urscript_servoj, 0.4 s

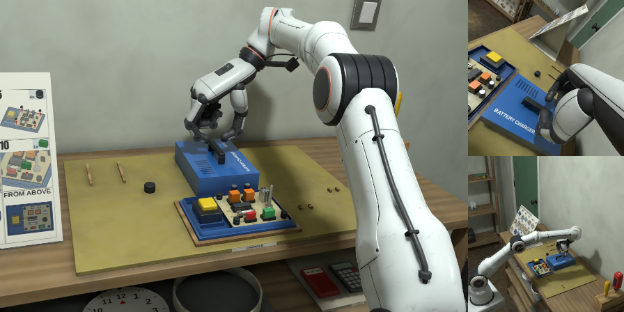R joints 21 46 46 -2 116 -140, 711 -116 912, 0 1 -100, 17 98 1, 10, tips 25 44 155, 25 89 157, 9 61 105, -14 57 94, -30 55 85. Torso joints 346. Base. Camera -108 389 1310, 75 -52 -41, -53 -84 9
servoj([0.3722, 0.8064, 0.8095, -0.0372, 2.0314, -2.4357])
rq_move(237)
set_thumb([0.025, 0.044, 0.155])
set_index([0.025, 0.089, 0.157])
set_middle([0.009, 0.061, 0.105])
set_ring([-0.014, 0.057, 0.094])
set_little([-0.030, 0.055, 0.085])
set_torso([0.346])
set_base([0.000, 0.000, 0.0000])

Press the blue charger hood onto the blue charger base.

servoj([0.3751, 0.7704, 0.8825, -0.0006, 1.9653, -2.3978])
set_index([0.025, 0.089, 0.156])
set_middle([0.009, 0.062, 0.105])
